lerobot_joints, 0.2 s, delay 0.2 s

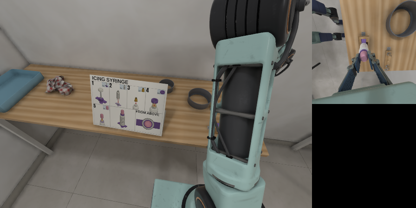R joints -19 32 -55 107 32 58 28, 452 -184 193, 0 0 -100, 98 22 0, 26. Torso joints 417. Base. Camera -3 146 700, 65 9 -76, 14 -99 0
{"j1.pos": -19.1, "j2.pos": 32.4, "j3.pos": -55.4, "j4.pos": 106.7, "j5.pos": 31.5, "j6.pos": 57.7, "j7.pos": 27.5, "grip.pos": 19, "t1.pos": 416.7, "forward.pos": 0.0, "left.pos": 0.0, "turn_left.pos": 0.0}

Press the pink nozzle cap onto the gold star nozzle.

{"j1.pos": -18.8, "j2.pos": 32.7, "j3.pos": -55.0, "j4.pos": 106.8, "j5.pos": 31.9, "j6.pos": 57.3, "j7.pos": 27.3, "grip.pos": 33, "t1.pos": 416.7, "forward.pos": 0.1, "left.pos": 0.0, "turn_left.pos": 0.0}
